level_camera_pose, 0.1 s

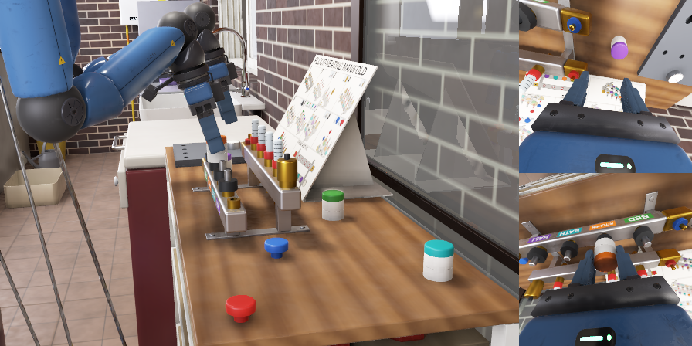R -93 236 1155, 27 96 5, -17 0 98, 39. L -77 217 1380, 25 97 5, -19 0 98, 58. Base. Camera 1261, -1 25 97, 100 2 0
R477559539527596505483500598039 L481554595525597505481500598058 B500500500

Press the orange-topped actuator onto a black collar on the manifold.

R477562539526596504482500598029 L481555595525597505481500598058
